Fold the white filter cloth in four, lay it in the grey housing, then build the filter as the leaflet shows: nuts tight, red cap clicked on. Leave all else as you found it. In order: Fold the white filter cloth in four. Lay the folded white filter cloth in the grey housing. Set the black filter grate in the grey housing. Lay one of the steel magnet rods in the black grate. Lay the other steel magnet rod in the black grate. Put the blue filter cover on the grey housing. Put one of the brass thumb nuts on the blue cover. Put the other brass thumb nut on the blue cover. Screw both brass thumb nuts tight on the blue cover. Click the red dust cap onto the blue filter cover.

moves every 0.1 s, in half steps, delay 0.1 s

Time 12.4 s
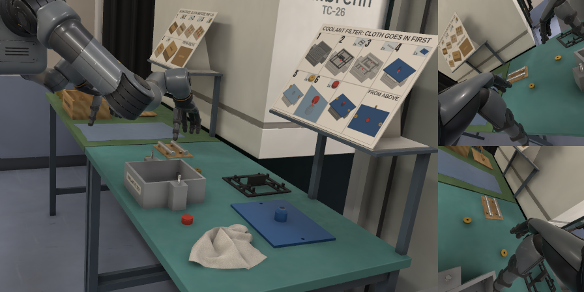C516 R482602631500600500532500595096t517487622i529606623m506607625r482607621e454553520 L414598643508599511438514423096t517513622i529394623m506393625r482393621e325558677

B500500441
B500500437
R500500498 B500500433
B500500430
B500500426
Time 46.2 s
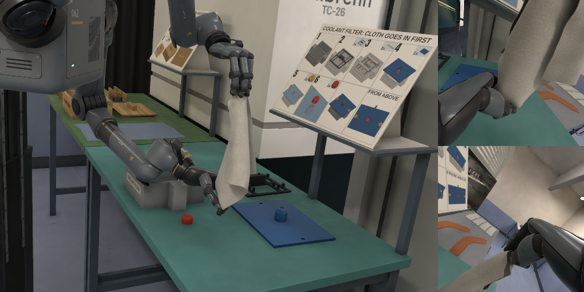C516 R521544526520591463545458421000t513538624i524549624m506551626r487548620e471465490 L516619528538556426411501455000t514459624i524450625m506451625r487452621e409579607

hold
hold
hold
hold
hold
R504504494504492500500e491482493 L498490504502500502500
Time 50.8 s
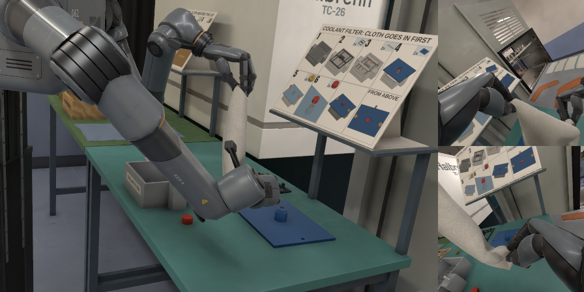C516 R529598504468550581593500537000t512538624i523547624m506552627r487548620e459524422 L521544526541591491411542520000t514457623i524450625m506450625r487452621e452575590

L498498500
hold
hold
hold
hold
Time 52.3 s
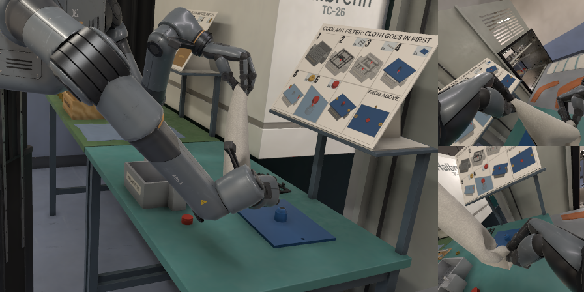C516 R529598504468550581593499537000t512538624i523547624m506552627r487548620e459524422 L521544526541591491412542520000t514457623i524450625m506450625r487452621e452575591

hold
hold
hold
hold
hold
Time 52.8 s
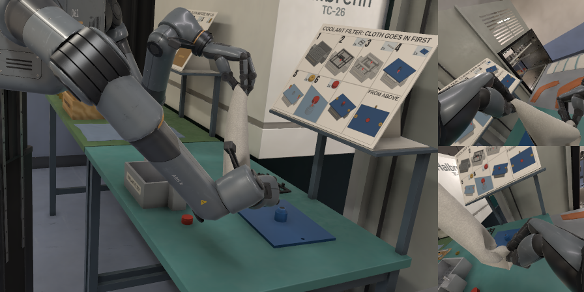C516 R529598504468550581593499537000t512538624i523547624m506552627r487548620e459524422 L521544526541591491412542520000t514457623i524450625m506450625r487452621e452575591

hold
hold
hold
hold
hold
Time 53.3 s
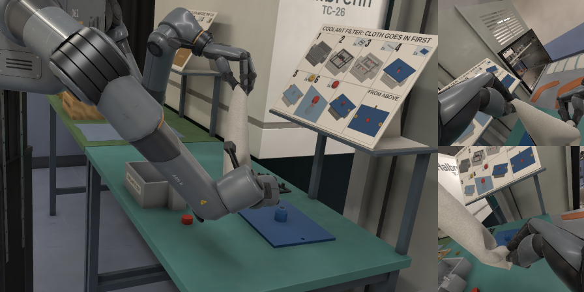C516 R529598504468550581593499537000t512538624i523547624m506552627r487548620e459524422 L521544526541591491412542520000t514457623i524450625m506450625r487452621e452575591

hold
hold
hold
hold
hold
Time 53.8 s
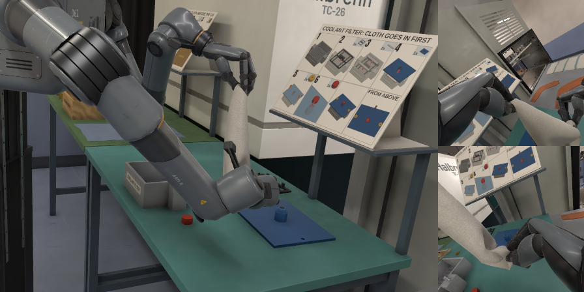C516 R529598504468550581593499537000t512538624i523547624m506552627r487548620e459524422 L521544526541591491412542520000t514457623i524450625m506450625r487452621e452575591

hold
hold
hold
hold
hold
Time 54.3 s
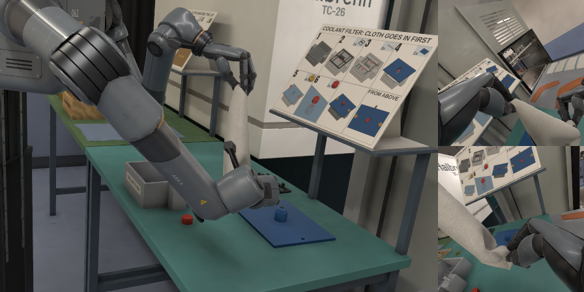C516 R529598504468550581593499537000t512538624i523547624m506552627r487548620e459524422 L521544526541591491412542520000t514457623i524450625m506450625r487452621e452575591

hold
hold
hold
hold
R502496494i498481490
R505494488t508525490i499492496m500495496r499508502
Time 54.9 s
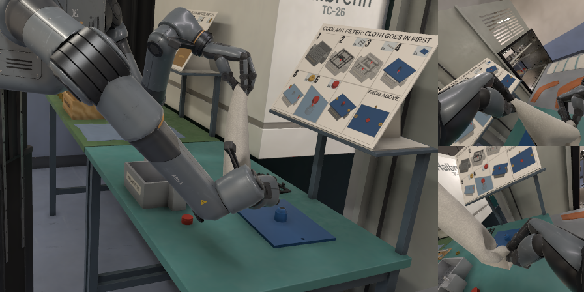C516 R529598504468550581593499537000t512538624i523547624m506552627r487548620e458524422 L521544526541591491412542520000t514457623i524450625m506450625r487452621e452575591

R509492481t505494500i502520504m500518500r498527504
R510490477500498502500t505467501i504542503m500536500r497536502 L500500500500502500500
R510488473t504460501i504540501m500538499r497534498 L500500500500512500500
R512486471t501469499i502523498m500524498r498520497 L498500502500522500500
R512486471i501511497m500510498r499511498 L498500504500530500500
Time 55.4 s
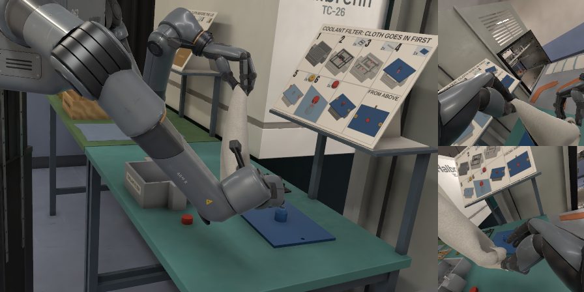C516 R531596498467550580593500538053t516513625i527582628m506583627r484583623e459522422 L521544525541591489412542523000t514457623i524450625m506450625r487452621e452575591

R512486473t500497499 L498498502500536500500
R510490477t500499500 L498498502500538500500
R507492481i500501500 L498498500500538500500
R505494486 L500500500500538500500
R505494490 L500500502498538500500
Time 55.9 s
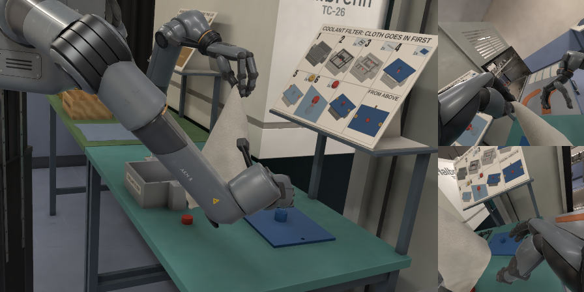C516 R534592491467550580593500538077t517500624i528593625m506593625r483593621e459519421 L520544525534591476426542552000t514457623i524451625m506450625r487452621e450575600

R504496494 L498500502498538500500
L498498502500538500500
L500498502500538500500
L500498500500538500500
L500500500500538500500
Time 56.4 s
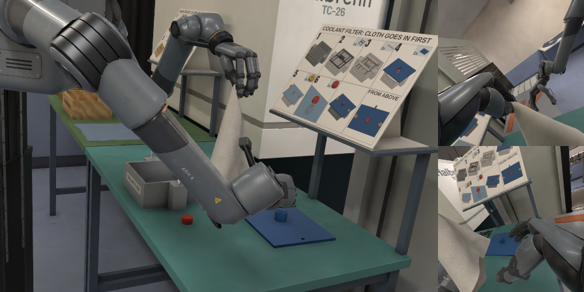C516 R535592490467550580593500538077t517500624i528593625m506593625r483593621e459519421 L520544525524591465449542575000t514457623i524451625m506450626r487452621e453572606

L500500500498538500500
L500500500498538500500
L500498500500538500500
L500500498500538502500
L500500498500538502500
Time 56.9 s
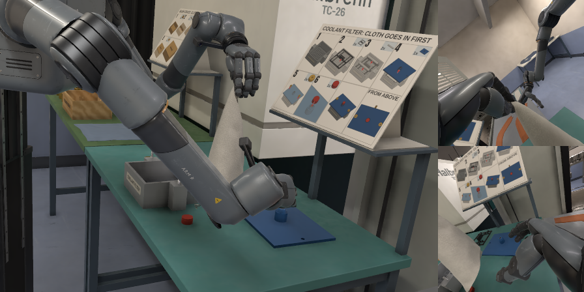C516 R535592490467550580593500538077t517500624i528593625m506593625r483593621e459519421 L520544525511591459478542588000t514457623i524451625m506450626r487452621e459567608

L500498498500538500500e531482487
L500498500500538500500
L498500498500538500500
L500500498500538500500
L500500498500538500500
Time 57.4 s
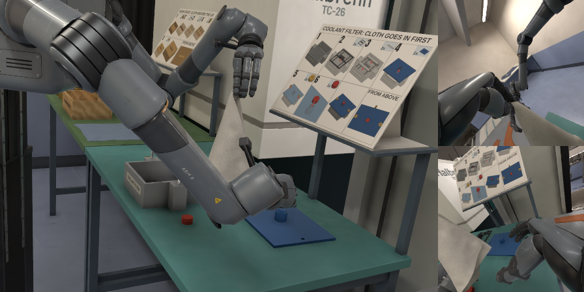C516 R535592490467550580593500538077t517500624i528593625m506593625r483593621e459519421 L519544525495591458510542590000t513457623i524451625m506449626r487452621e468561605

L500500498500538502500
L500500498500538502500
L500498498500538500500e537466487
L500498498500538500500e540454501
L500500498502536500500e541446509
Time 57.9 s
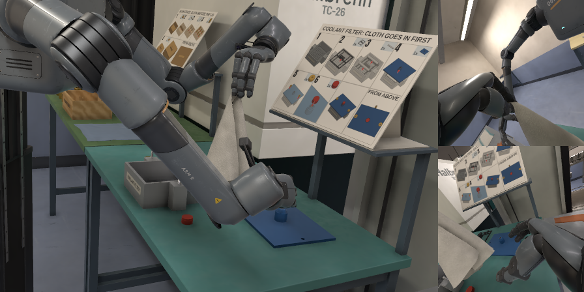C516 R535592490467550580593500538077t517500624i528593625m506593625r483593621e459519421 L519544524480590462541543581000t513457623i524451624m506449626r487452621e478553602

L500500498500530500500e533450509
L500500500500522500500e523462506
hold
L498500500500504500500
hold
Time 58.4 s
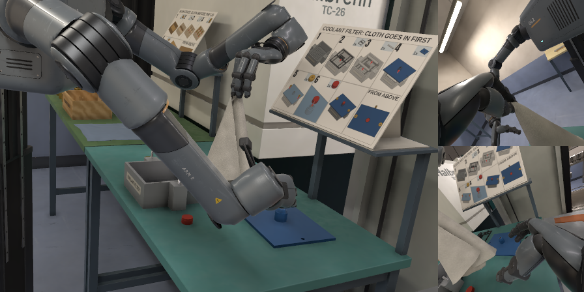C516 R535592490467550580593500538077t517500624i528593625m506593625r483593621e459519421 L518544524473591467556542571000t514457623i524451624m506449626r487452621e483545603

L500498500
hold
hold
hold
hold
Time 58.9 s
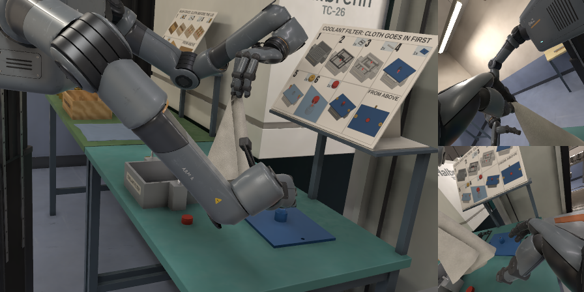C516 R535592490467550580593500538077t517500624i528593625m506593625r483593621e459519421 L518544524473590467557543571000t514457623i524451624m506449626r487452621e483545602

hold
hold
hold
hold
hold
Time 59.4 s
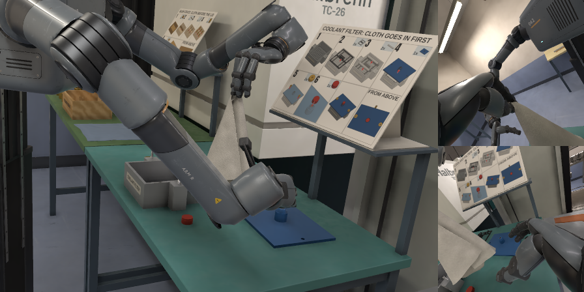C516 R535592490467550580593500538077t517500624i528593625m506593625r483593621e459519421 L518544524473590467557543571000t514457623i524451624m506449626r487452621e483545602

hold
hold
hold
hold
hold
